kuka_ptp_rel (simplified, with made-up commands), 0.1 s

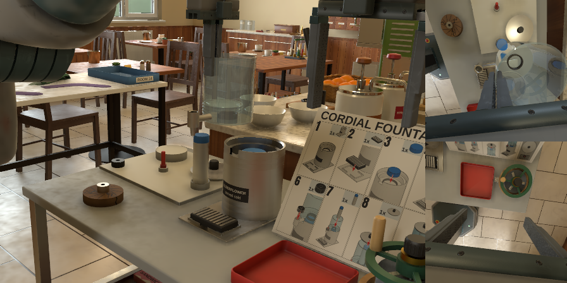R joints -4 119 9 117 118 -80 28, 432 -482 1157, 0 0 -100, 0 -100 0, 128. L joints 100 13 -83 79 -82 101 -23, 649 8 1132, -1 0 -100, 100 -1 -1, 4. Torso joints 735. Base. Camera -161 -775 1290, 69 66 -28, 70 -72 3

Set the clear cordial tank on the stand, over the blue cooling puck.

L: PTP_REL {A1 0.12, A2 -2.44, A3 -0.01, A4 -1.35, A5 0.01, A6 -0.20, A7 1.08}
L: GRIP(0.4)
